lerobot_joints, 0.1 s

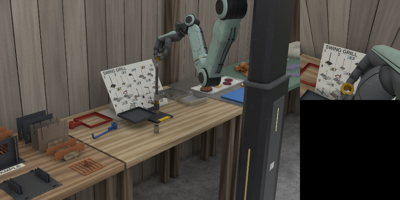R joints 33 19 124 40 -110 8, 557 -106 358, 5 47 -88, 99 -10 0, 9, tips 20 37 148, 21 77 150, 8 54 76, -14 52 67. Torso joints 710. Base. Camera -789 1688 887, 58 -74 -33, -79 -62 0
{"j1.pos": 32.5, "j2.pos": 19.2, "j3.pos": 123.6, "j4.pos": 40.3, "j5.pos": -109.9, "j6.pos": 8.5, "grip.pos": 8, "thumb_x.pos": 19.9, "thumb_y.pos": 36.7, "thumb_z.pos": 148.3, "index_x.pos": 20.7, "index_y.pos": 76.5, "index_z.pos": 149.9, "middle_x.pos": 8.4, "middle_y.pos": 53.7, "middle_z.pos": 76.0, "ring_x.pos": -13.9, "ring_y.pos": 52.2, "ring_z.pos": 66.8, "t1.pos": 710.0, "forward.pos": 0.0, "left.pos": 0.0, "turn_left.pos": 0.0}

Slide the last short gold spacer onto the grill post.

{"j1.pos": 31.3, "j2.pos": 17.6, "j3.pos": 123.9, "j4.pos": 39.2, "j5.pos": -108.3, "j6.pos": 8.2, "grip.pos": 0, "thumb_x.pos": 20.7, "thumb_y.pos": 48.7, "thumb_z.pos": 145.0, "index_x.pos": 23.1, "index_y.pos": 63.9, "index_z.pos": 146.0, "middle_x.pos": 8.4, "middle_y.pos": 53.5, "middle_z.pos": 76.0, "ring_x.pos": -13.9, "ring_y.pos": 52.3, "ring_z.pos": 66.8, "t1.pos": 710.0, "forward.pos": 0.0, "left.pos": 0.0, "turn_left.pos": 0.0}
